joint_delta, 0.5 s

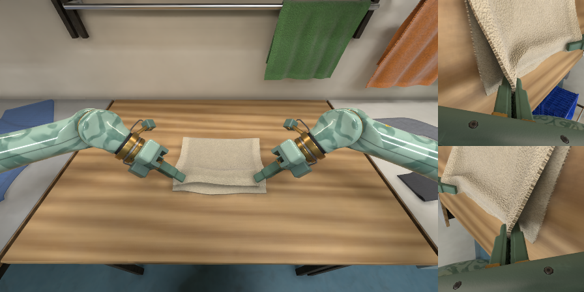R joints 82 54 -73 114 -91 71 6, 475 -106 42, -13 70 -71, 34 -64 -69, 3. L joints 91 55 -84 114 -86 64 6, 477 104 39, -12 -70 -71, -34 -64 69, 3. Torso joints 148. Base. Head 0 48. Camera 238 0 426, 67 0 -74, 0 -100 0

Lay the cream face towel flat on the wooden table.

R495499497497510508498497 L494497498494510508498497 B500500500
